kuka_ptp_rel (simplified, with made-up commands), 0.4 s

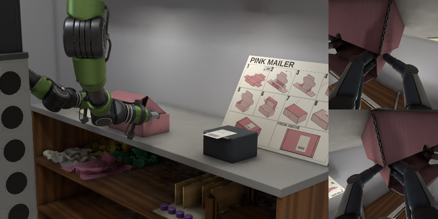R joints -47 -23 75 -101 -57 38, 395 -78 81, 86 49 -16, -47 87 13, 2, tips 0 -9 144, 12 10 147, -12 11 145. L joints -41 -25 76 -106 -53 40, 396 99 84, 86 -48 -16, 46 88 -13, 0, tips 0 7 144, 12 -8 147, -12 -9 146. Torso joints 827. Base. Camera -735 -1424 476, 65 73 -21, 75 -67 0

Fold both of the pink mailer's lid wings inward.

R: PTP_REL {A1 0.10, A2 0.06, A3 -0.07, A4 -0.07, A5 0.07, A6 0.03}
R: GRIP(31.1)
R: SET_thumb({thumb_x 0.0, thumb_y -18.1, thumb_z 1.3})
R: SET_index({index_x 0.0, index_y 13.4, index_z 0.3})
R: SET_middle({middle_x 0.0, middle_y 10.3, middle_z 1.0})
